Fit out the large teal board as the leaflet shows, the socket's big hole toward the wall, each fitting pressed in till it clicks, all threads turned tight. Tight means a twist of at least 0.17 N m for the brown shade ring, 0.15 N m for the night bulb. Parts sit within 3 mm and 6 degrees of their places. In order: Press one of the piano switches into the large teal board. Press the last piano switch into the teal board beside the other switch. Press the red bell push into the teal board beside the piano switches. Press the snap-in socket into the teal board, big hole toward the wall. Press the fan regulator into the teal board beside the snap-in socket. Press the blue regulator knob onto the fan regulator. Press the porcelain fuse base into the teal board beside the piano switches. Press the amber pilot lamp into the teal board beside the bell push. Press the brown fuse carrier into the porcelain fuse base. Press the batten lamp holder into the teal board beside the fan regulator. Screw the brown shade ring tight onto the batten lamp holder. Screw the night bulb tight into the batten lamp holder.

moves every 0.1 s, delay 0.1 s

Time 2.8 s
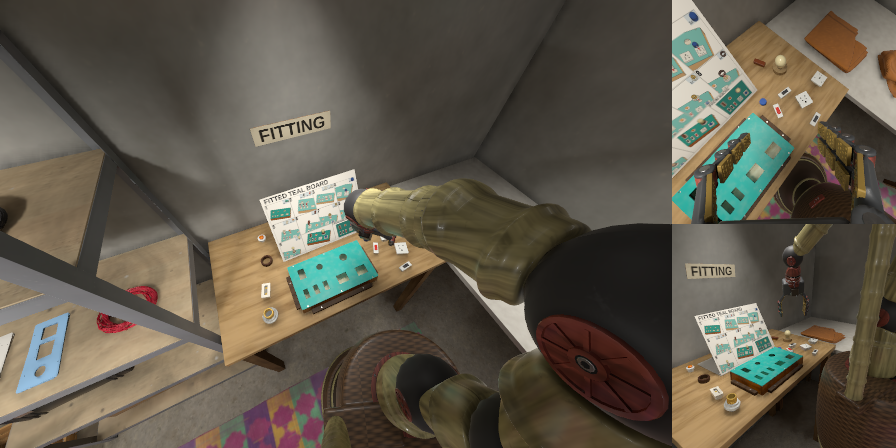C553 R527657360526591533591489459099e538531259

R516522512498514510460
R516522513499515510460
R515522513499515510465
R515523513500515510500
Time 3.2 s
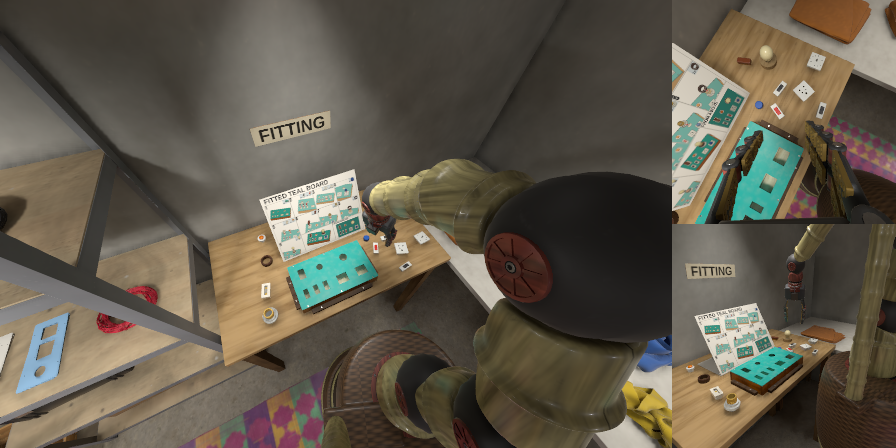C553 R533667366518595525580501440063e536533271

R516524513500515510500
R516525513501515510500
R516525514501515509500
R515526513501515509500
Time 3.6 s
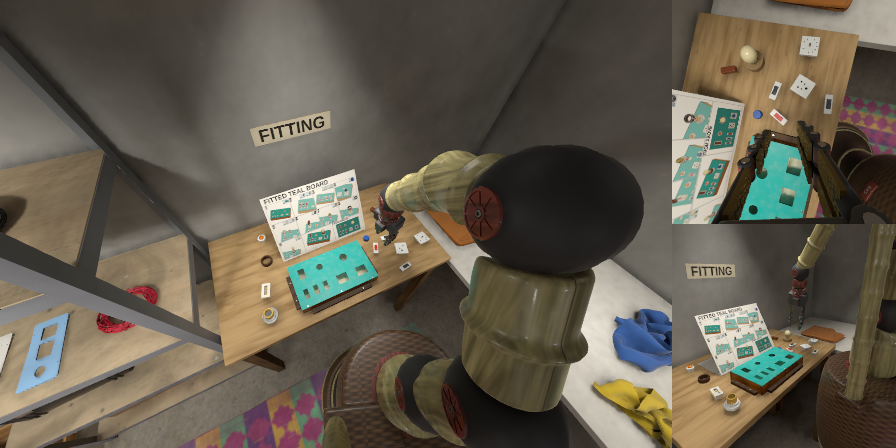C553 R539677372508597522563512424041e538536283

R515528514502515509500
R515528513504514507500
R514525512510509504500
R512522510516503500500
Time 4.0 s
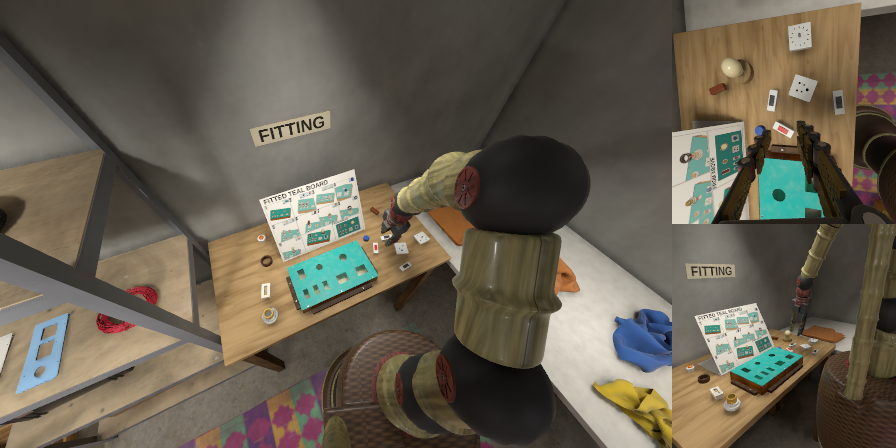C553 R546688379501597525544522413041e542541295

R511519508519500497500
R510518508519500497500
R510519509519500497500
R510517509517500497500
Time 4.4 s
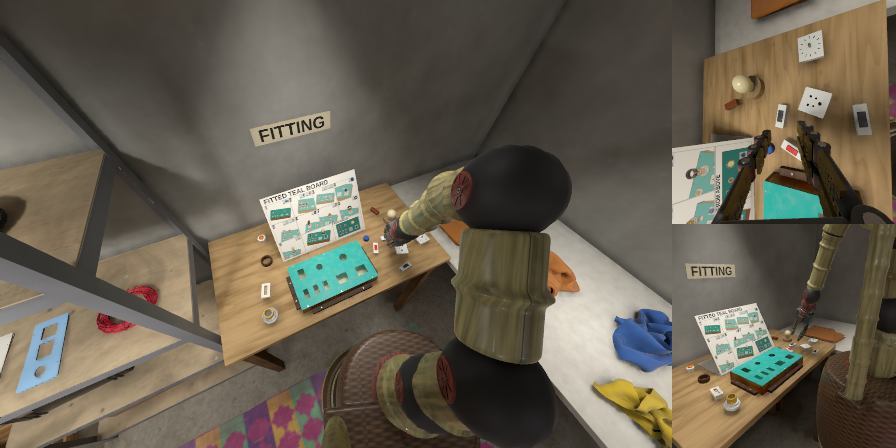C553 R550697384503587549543543421041e544546299

R506511504511500498500
hold
hold
hold
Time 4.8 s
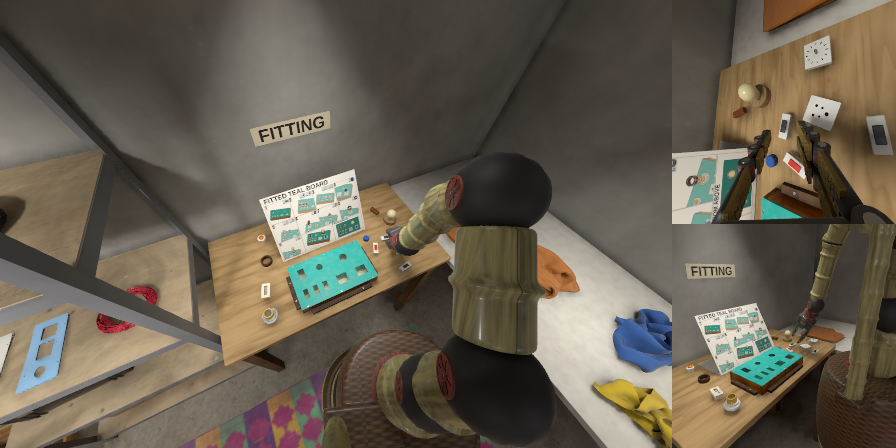C553 R552701386505580560544552427041e545552303

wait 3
R500501498
hold
hold
R500500499
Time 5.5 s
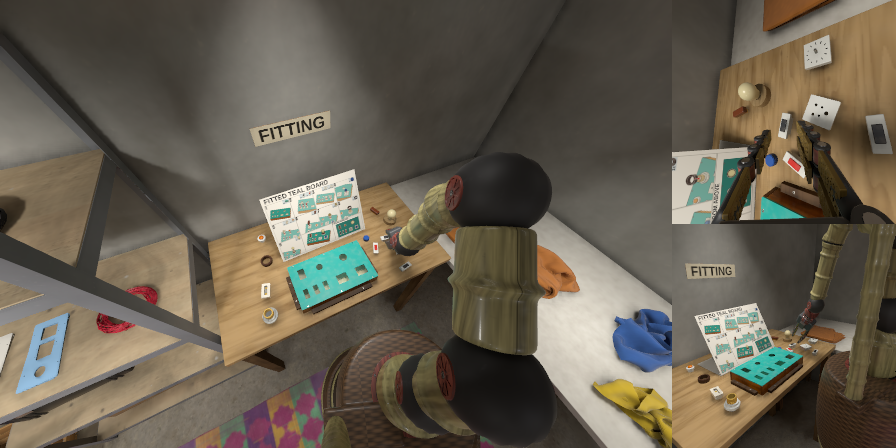C553 R552701385505580560544552427041e545552303

hold
R500502503497500501500
R500505510491502503500
R500507514486503504500
R500506514484504504500
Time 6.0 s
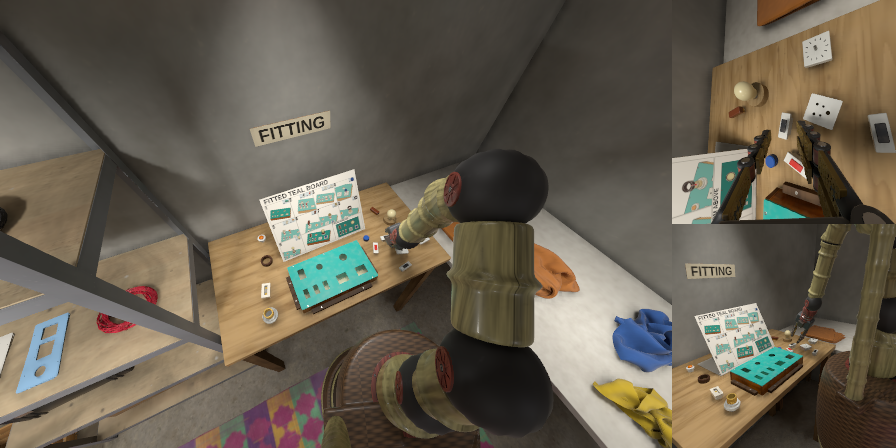C553 R552702389504585552542546422041e545552305

R500506512483504504500
R499506511483504504500
R499508511483504504500
R500509510483504503500
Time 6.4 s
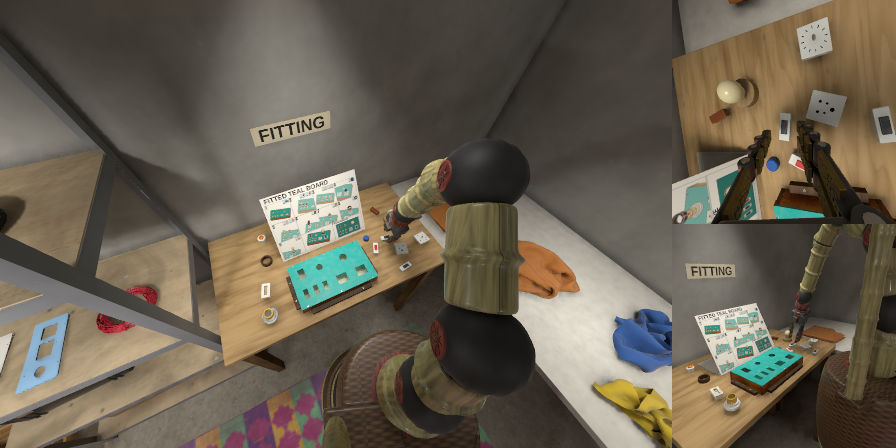C553 R552705394502596529534526410041e546554313

R500512508484505502500
R499515506484505502500
R500518503487503501500
R500519500493502500500
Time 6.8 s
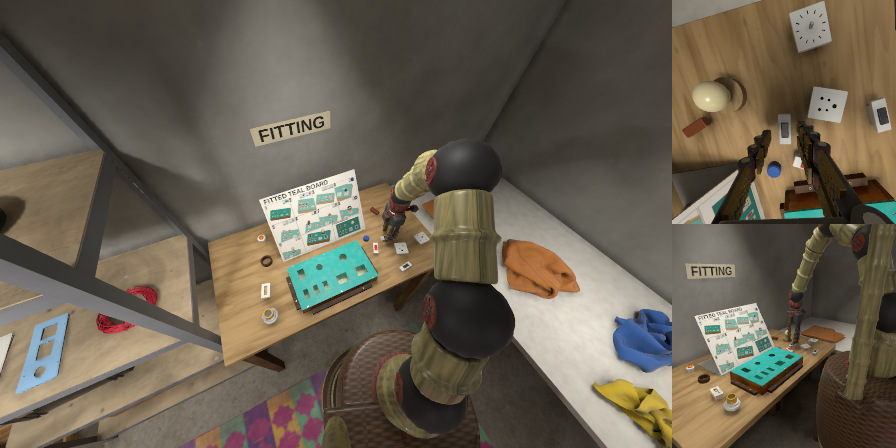C553 R551710397500600504527504404041e546562326

R500515498498501500500
R500507498
hold
hold
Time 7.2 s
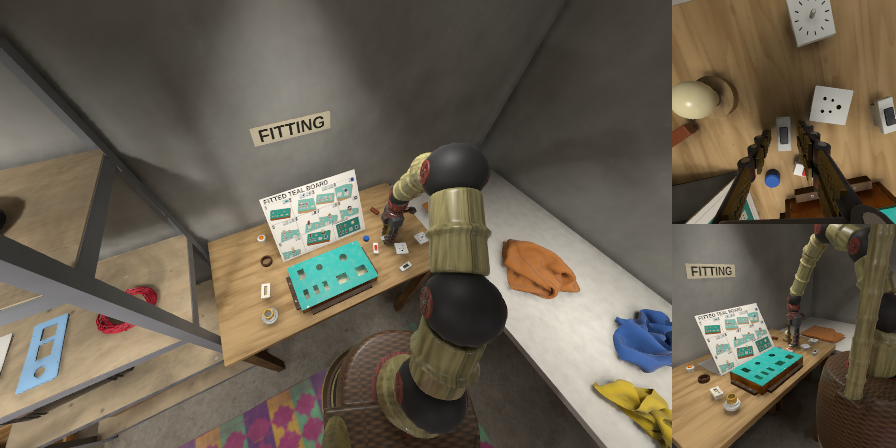C553 R552715397500600500526500404041e547567331

hold
R500501499500500500469
hold
R500500499
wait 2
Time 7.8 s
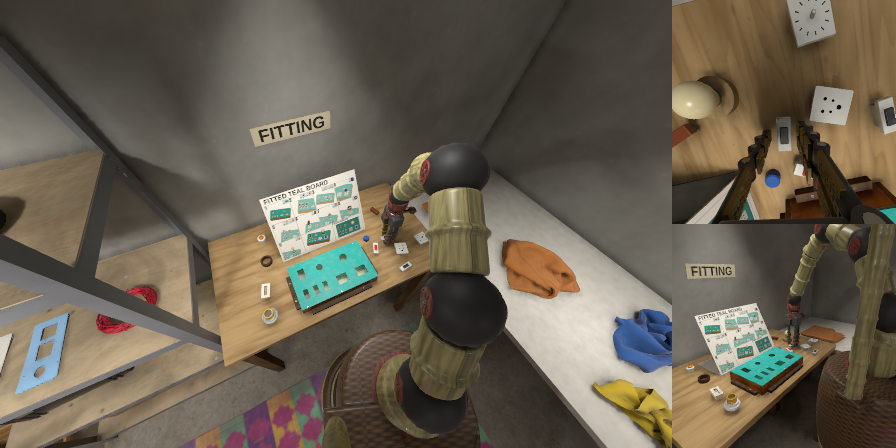C553 R552715397500600500526500404038e547567331

hold
hold
hold
hold
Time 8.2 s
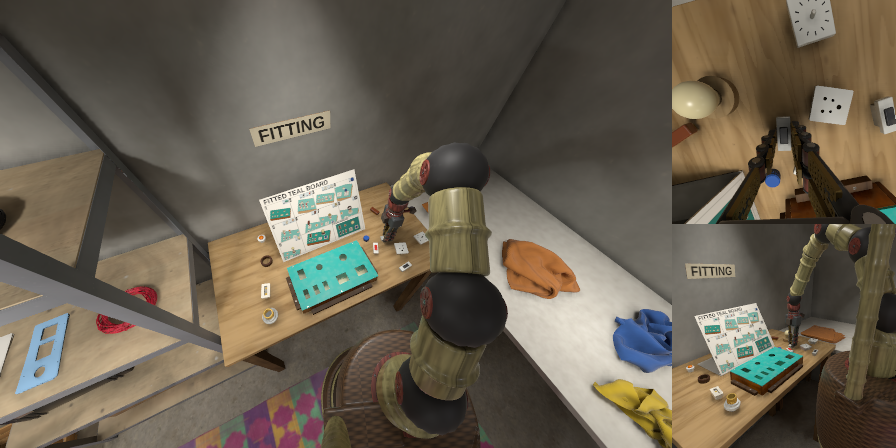C553 R552715397500600500526500404021e547567331

hold
hold
hold
R499495499
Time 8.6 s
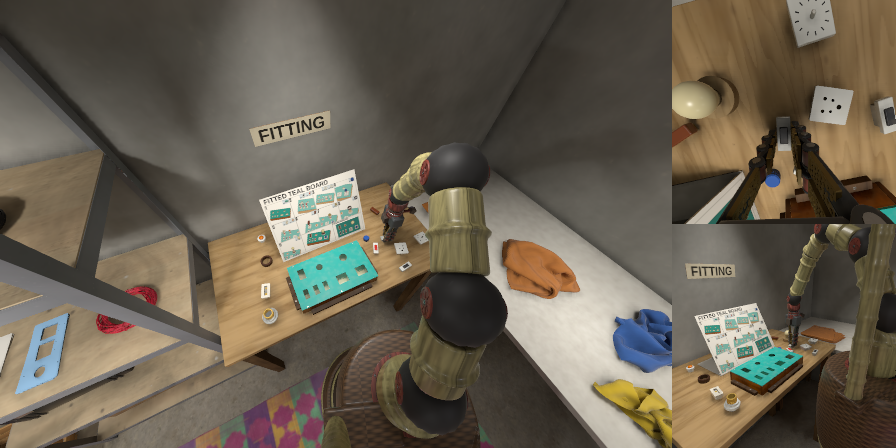C553 R552715397500600500526500404021e547567331

R498485497500502500500
R492474493500505500500
R483469486500508500500
R474471479500511500500
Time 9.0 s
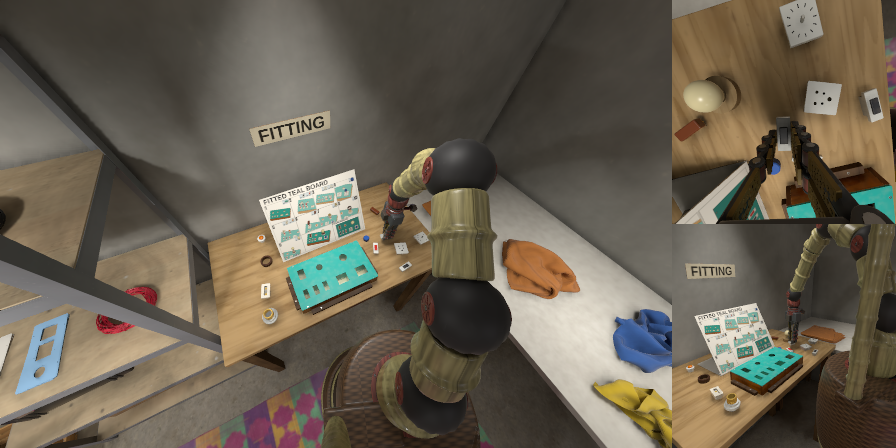C553 R549707395500600501521501402021e546563327

R466478473500514500500
R461487470499517501500
R460493469499518501500
R461497469499518501500
